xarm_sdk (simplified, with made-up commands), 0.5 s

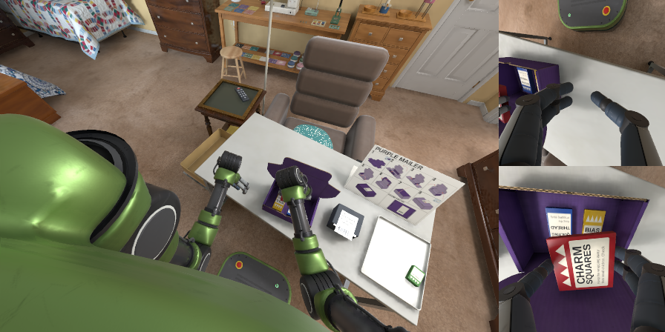R 488 0 850, 21 13 -97, -15 98 10, 84, tips 0 -49 145, 12 52 147, -12 52 147. L 421 234 827, 5 -41 -91, 6 91 -41, 26, tips 0 22 146, 12 -21 147, -12 -21 146. Base. Camera 96 31 1628, 48 24 -84, 44 -90 0
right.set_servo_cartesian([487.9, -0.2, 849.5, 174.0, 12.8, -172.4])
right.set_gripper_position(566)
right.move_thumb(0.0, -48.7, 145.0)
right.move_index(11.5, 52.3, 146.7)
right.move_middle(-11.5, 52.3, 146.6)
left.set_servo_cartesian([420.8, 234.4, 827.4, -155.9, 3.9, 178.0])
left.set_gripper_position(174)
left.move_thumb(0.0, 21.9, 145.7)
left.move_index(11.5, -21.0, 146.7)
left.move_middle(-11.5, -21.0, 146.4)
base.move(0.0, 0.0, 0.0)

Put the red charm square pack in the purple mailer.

right.set_servo_cartesian([487.9, -6.1, 757.4, 180.2, -0.2, -180.6])
right.set_gripper_position(465)
right.move_thumb(0.0, -34.1, 144.2)
right.move_index(11.5, 40.1, 146.7)
right.move_middle(-11.5, 40.0, 146.6)
left.set_servo_cartesian([421.0, 234.5, 827.4, -156.0, 3.8, 178.0])
left.set_gripper_position(173)
left.move_thumb(0.0, 22.0, 145.7)
left.move_index(11.5, -21.1, 146.7)
left.move_middle(-11.5, -21.1, 146.3)
base.move(0.1, 0.2, 0.0)
